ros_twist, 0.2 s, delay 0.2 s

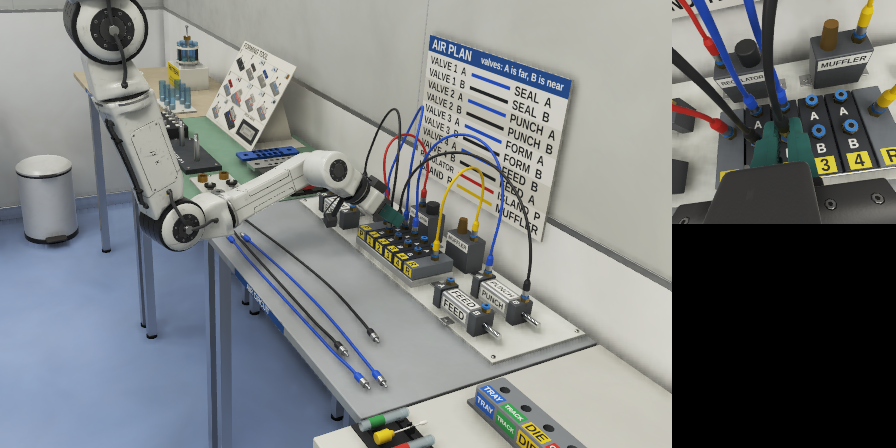R 890 -224 959, 72 -33 -62, -41 -91 1, 12. Base. Camera -377 -982 1615, 73 53 -42, 61 -79 5

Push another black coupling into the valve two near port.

twist: {linear: {x: 0.000, y: 0.000, z: 0.000}, angular: {x: 0.00, y: 0.00, z: 0.00}}
gripper: {position: 0.000}
cmd_vel: {linear: {x: 0.000, y: 0.000}, angular: {z: 0.00}}
